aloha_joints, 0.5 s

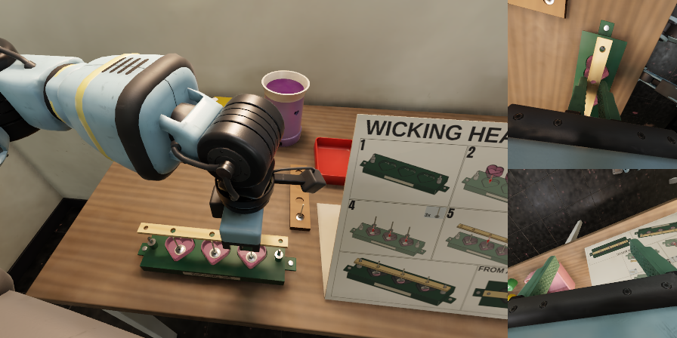R joints 56 119 5 123 130 -100 31, 302 -407 310, 0 0 -100, 0 100 0, 110. L joints 124 30 -92 124 -89 88 14, 388 82 81, 1 0 -100, -99 -17 -1, 17. Torso joints 345. Base. Head 16 48. Camera 211 22 454, 64 18 -74, 27 -96 0
[2.165, 0.519, -1.609, 2.163, -1.556, 1.536, 0.245, 0.16, 0.984, 2.072, 0.084, 2.146, 2.265, -1.742, 0.546, 1.00, 0.345, 0.000, 0.000, 0.000, 0.277, 0.837]

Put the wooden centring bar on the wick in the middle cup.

[2.151, 0.514, -1.619, 2.179, -1.576, 1.529, 0.268, 0.00, 0.985, 2.072, 0.084, 2.146, 2.265, -1.742, 0.546, 1.00, 0.345, 0.000, 0.000, 0.000, 0.276, 0.837]
